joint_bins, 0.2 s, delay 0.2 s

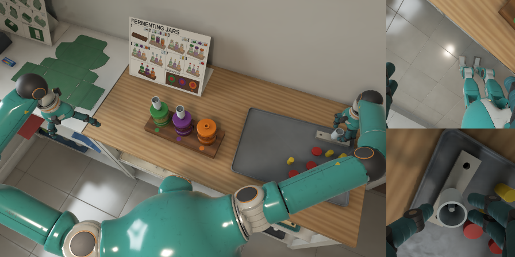R joints 56 107 -79 64 -59 71 -33, 286 -730 84, -1 1 -100, -100 1 1, 41, tips 0 -30 145, 12 28 147, -12 29 147. L joints 112 80 -69 102 -63 108 -38, 397 272 341, 0 0 -100, 0 -100 0, 126, tips 0 75 145, 12 -74 147, -12 -74 147. Torso joints 482. Base. Camera -80 -97 1088, 46 -3 -89, -19 -98 -7

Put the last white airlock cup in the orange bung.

128 128 128 128 128 128 128 85 128 128 128 128 128 128 128 128 128 128 128 128 128 128 128 128 255 128 128 128 128 128 128 128 128 128 128 128 128 128
